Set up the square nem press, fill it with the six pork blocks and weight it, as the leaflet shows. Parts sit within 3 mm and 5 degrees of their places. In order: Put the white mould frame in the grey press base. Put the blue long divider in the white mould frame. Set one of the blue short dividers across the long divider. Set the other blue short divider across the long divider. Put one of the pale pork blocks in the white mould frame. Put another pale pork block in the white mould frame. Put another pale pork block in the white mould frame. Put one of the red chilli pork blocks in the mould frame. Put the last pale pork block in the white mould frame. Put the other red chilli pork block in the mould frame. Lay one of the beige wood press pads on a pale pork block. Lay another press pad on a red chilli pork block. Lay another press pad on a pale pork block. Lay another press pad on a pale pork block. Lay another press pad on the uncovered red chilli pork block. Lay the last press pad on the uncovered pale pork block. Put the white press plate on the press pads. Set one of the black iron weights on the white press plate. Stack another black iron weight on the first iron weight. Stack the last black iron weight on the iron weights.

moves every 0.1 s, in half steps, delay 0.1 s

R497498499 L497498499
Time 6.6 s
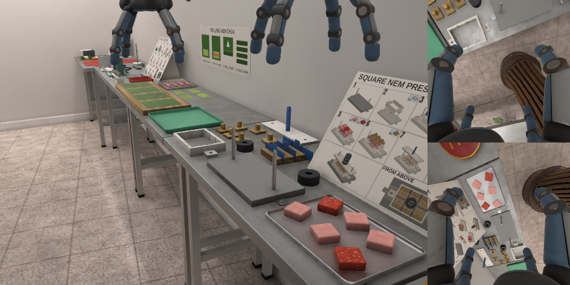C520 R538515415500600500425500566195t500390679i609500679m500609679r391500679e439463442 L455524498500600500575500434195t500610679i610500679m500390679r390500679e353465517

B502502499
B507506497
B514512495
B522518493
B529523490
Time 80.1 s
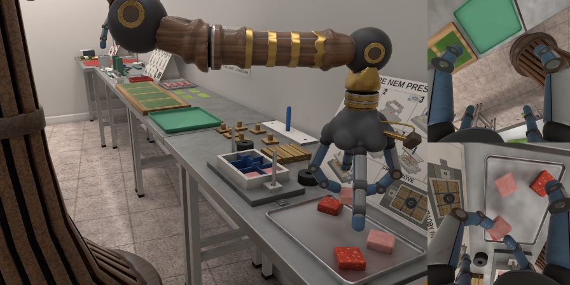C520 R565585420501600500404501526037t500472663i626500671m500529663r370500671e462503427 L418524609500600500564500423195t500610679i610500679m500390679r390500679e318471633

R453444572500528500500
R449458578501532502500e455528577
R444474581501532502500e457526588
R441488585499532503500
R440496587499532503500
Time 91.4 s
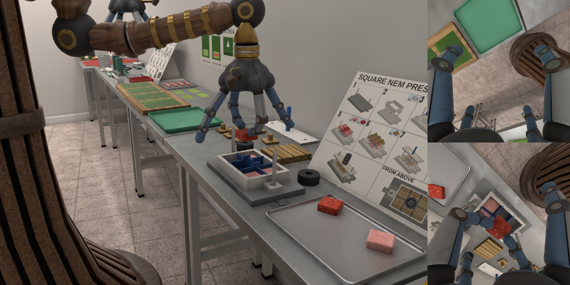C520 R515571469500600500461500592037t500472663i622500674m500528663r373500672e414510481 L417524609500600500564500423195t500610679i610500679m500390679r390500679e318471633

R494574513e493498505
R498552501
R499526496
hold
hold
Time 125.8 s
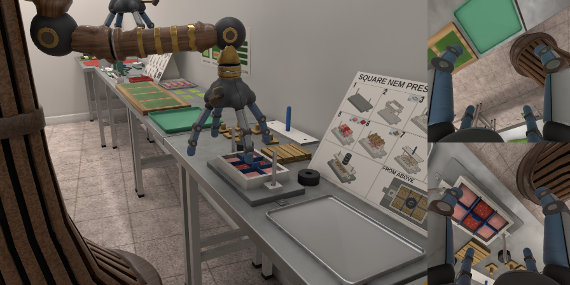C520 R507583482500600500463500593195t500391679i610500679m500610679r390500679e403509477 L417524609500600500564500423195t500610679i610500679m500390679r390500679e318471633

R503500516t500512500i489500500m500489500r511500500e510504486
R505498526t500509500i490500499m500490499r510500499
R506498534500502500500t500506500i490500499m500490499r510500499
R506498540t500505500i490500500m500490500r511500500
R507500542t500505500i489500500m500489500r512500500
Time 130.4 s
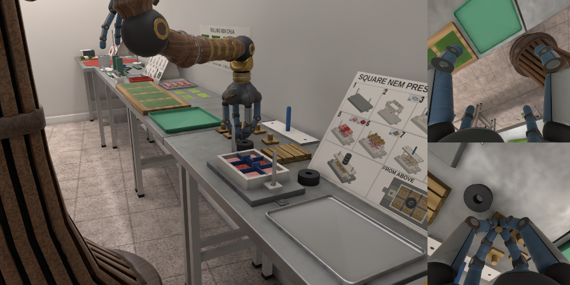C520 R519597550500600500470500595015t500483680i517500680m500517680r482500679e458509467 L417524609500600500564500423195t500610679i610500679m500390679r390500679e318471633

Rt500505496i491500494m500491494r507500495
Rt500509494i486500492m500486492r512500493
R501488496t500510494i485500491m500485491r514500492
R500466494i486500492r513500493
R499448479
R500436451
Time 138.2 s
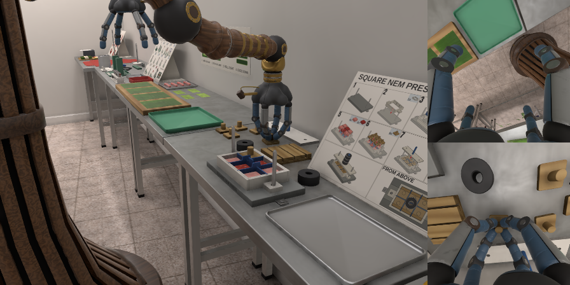C520 R544598546499600500550501586016t500483679i517500679m500519679r481500679e476502470 L417524609500600500564500423195t500610679i610500679m500390679r390500679e318471633

Rt500504497i494500497m500496497r505500497
Rt500507496i489500494m500491494r510500494
R499496498m500491494
R499478496
R497460491
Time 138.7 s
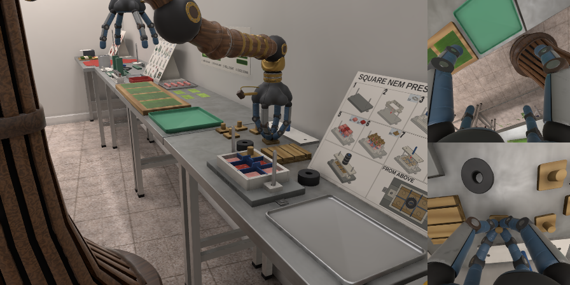C520 R544597546499600500550501586013t500485679i516500679m500518678r483500679e476502470 L418524609500600500564500423195t500610679i610500679m500390679r390500679e318471633

R490452467502498499500i489500494r510500494
R486452441500496500500t500508496i488500493m500490494r511500493
R481452422500496500500i487500493m500488494r512500493
R480450414500494500500t500509495i486500492m500488493
R478452408498494501500
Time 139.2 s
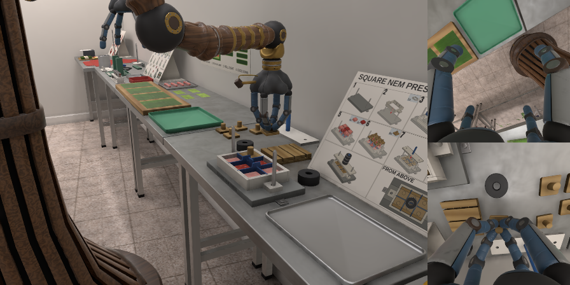C520 R541585535500600501548499588013t500486679i516500679m500518678r483500678e464508463 L417524609500600500564500423195t500610679i610500679m500390679r390500679e318471633

R477456406496494501500
R478466404496494501500r513500493
R478476402496494501500
R476488398498494501500
R476498396497494499500
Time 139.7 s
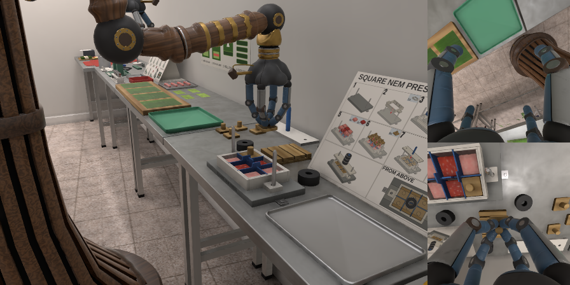C520 R535575510500600501543499590013t500486678i515500679m500518678r483500678e442513463 L417524609500600500564500423195t500610679i610500679m500390679r390500679e318471633

R476508396496494499500
R475514399496494501500e449498524
R477518406496494501500
R482520419498494501500
R490526448
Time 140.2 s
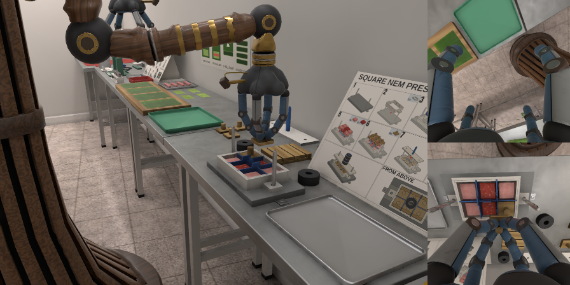C520 R528577484500600501538499593013t500486678i515500679m500518678r483500678e425513469 L417524609500600500564500423195t500610679i610500679m500390679r390500679e318471633

R494530477
R499520490
R499506496
hold
hold
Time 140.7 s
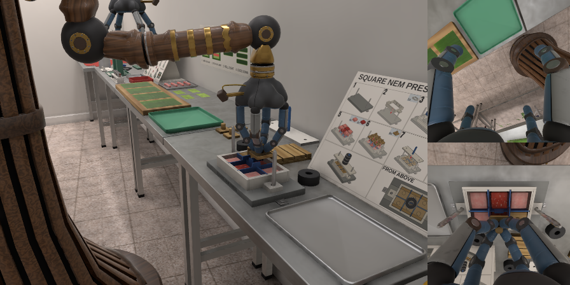C520 R526582477500600500536500593013t500486678i515500679m500518678r483500678e423512470 L418524609500600500564500423195t500610679i610500679m500390679r390500679e318471633

R499510496
R497522497498500501500
R497528497
R499526498
R501514497
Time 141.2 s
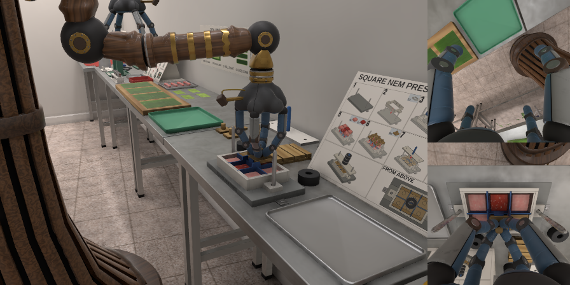C520 R526586477499600499536501593013t500486678i515500679m500518678r483500678e422512470 L417524609500600500564500423195t500610679i610500679m500390679r390500679e318471633

R499504498
hold
hold
R499502496t500506497i490499495m500491496r510500495
R499504498t500502499i496500498m500497498r503500498
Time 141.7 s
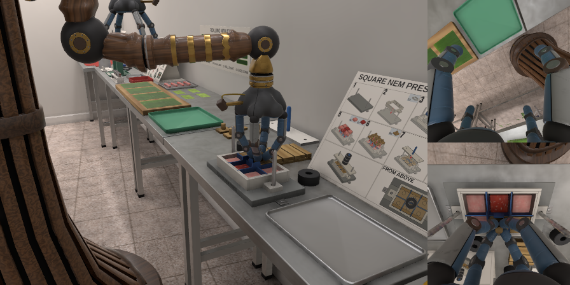C520 R526588477500600499536501593013t500486678i515500679m500518678r483500678e422512470 L417524609500600500564500423195t500610679i610500679m500390679r390500679e318471633

Rt500499500i501500500m500501500r499500500
Rt500499500m500501500r499500500
Rt500498500i502500500m500502500r498500500
Rt500498500i502500500m500502500r498500500
Rt500493500i507500500m500506500r494500500
hold
Rt500495500i505500500m500503500r497500500
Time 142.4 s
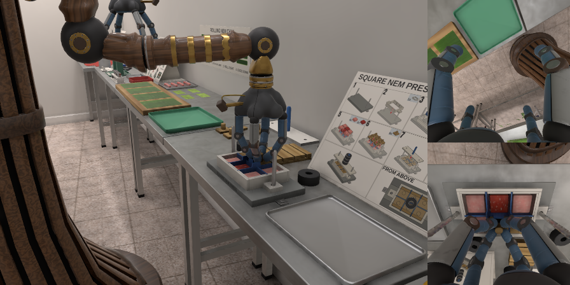C520 R526589477500600499536501593020t500482679i519500679m500521678r480500679e422512470 L418524609500600500564500423195t500610679i610500679m500390679r390500679e318471633

Rm500500501
Rt500498500
Rt500497500i502500500
R499496496t500497501i502500501
R499478498i503500501
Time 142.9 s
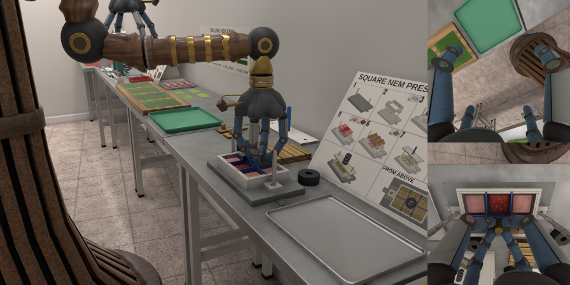C520 R526589477500600499536501593027t500477678i522500678m500524679r476500679e422512470 L417524609500600500564500423195t500610679i610500679m500390679r390500679e318471633

R499458509i502500501
R492450537502506499500t500501500i500499500
R487450564500512500500i499500500e497500510
R483450584500516500500
R482452593500516500500
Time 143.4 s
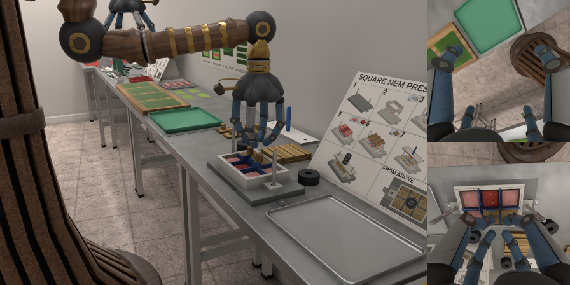C520 R525578484500600499540501591028t500476679i524500679m500524679r476500679e421512471 L417524609500600500564500423195t500610679i610500679m500390679r390500679e318471633

R481458600500516500500
R481466600503516501500
R481476602503518501500
R480486605503520501500
R480500605503520501500
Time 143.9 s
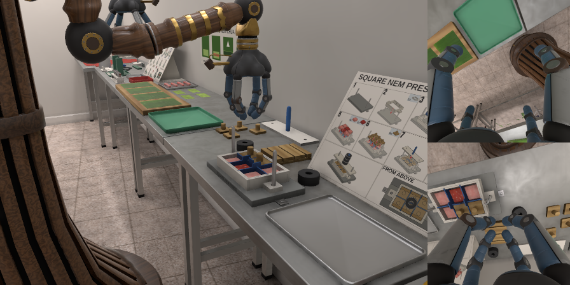C520 R520568512500600499555501584028t500476679i524500679m500524679r476500679e426513470 L417524609500600500564500423195t500610679i610500679m500390679r390500679e318471633

R480512605503518501500
R481526602504518501500
R482536600504518501500e593490482
R483548595504516501500e597484491
R485556588504514501500
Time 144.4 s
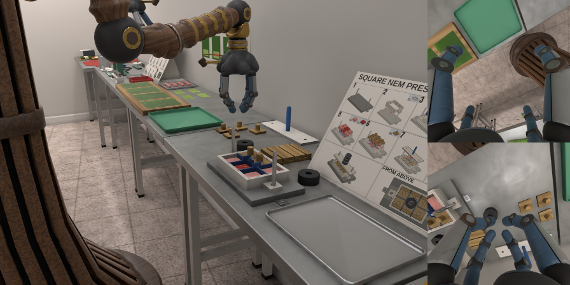C520 R515572541500600498569501572028t500476679i524500679m500524679r476500679e447512464 L417524609500600500564500423195t500610679i610500679m500390679r390500679e318471633

R485562584504514501500
R486562575504514501500
R491554552
R496542525506504500500
R500524506
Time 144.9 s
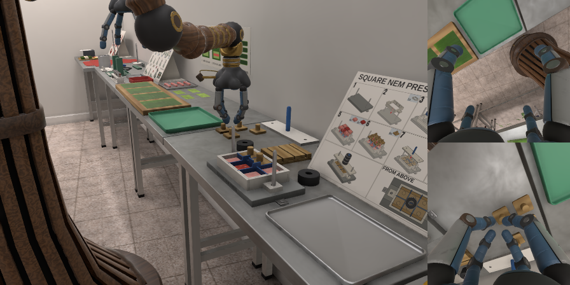C520 R511589562500600497577502563028t500476679i524500679m500524679r476500679e466506470 L418524609500600500564500423195t500610679i610500679m500390679r390500679e318471633

hold
hold
hold
R499510498
R499522498500498500500
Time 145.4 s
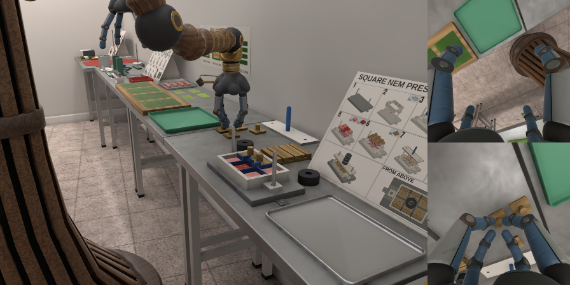C520 R511592564500600500578500562028t500476679i524500679m500524679r476500679e465507471 L417524609500600500564500423195t500610679i610500679m500390679r390500679e318471633

R499524498
R501520496t500503500i497500500m500497500r503500500
R501512496t500505500i494500500m500494500r505500500
R499506498t500505500
R499502498t500505500i494500500m500494500r505500500
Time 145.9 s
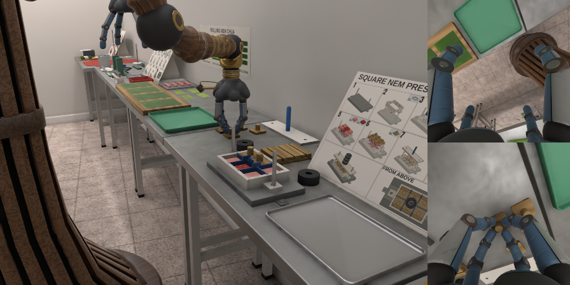C520 R511597563500600500578500563023t500479679i522500679m500522679r478500679e466506472 L417524609500600500564500423195t500610679i610500679m500390679r390500679e318471633

Rt500505500i494500499m500494499r505500500
Rt500505500i494500500m500494500r505500500
Rt500501499i497500499m500497499r502500499
Rt500504497i493500496m500492496r506500496
Rt500508495i488500492m500487492r511500493
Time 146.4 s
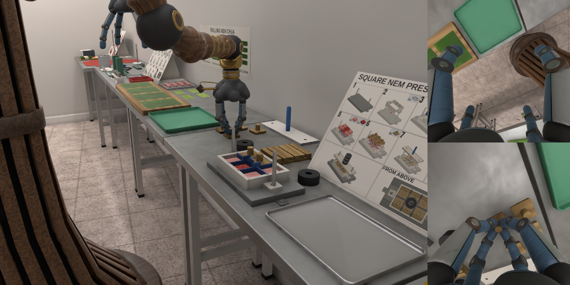C520 R511597564500600500578500563014t500483680i517500681m500517681r483500680e466506472 L417524609500600500564500423195t500610679i610500679m500390679r390500679e318471633

R499496496t500510494i485500491m500485491r514500492
R501476496i486500492
R502458489
R507452461e482508474
R512456432e456516467
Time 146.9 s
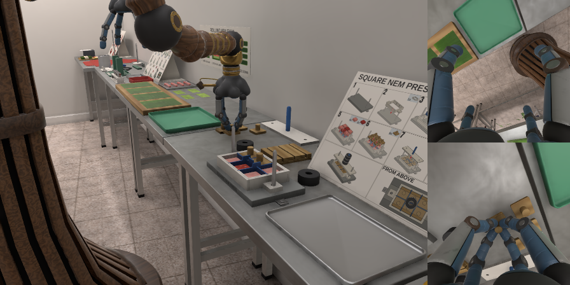C520 R512593563500600500578500563012t500484679i516500679m500516679r483500679e464507470 L418524609500600500564500423195t500610679i610500679m500390679r390500679e318471633

R520456412e424522476
R518456402
R519454398
R521454399
R521458399
